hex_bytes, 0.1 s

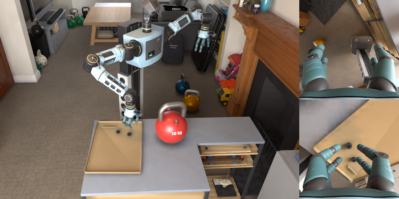R -101 1048 1269, 0 100 0, -56 0 -83, 37, tips 19 -27 131, 19 26 131, -19 26 131, -19 -26 131. L 407 732 1799, 0 100 0, -60 0 -80, 112, tips 19 66 131, 19 -66 131, -19 -66 131, -19 66 131. Base. Camera 1158, 1 56 83, 100 -2 0

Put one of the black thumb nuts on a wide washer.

7FD8018A3800800800AC5800800800800800800800800800800800800800800800800800800000800800800800800800800800800800800800800800800
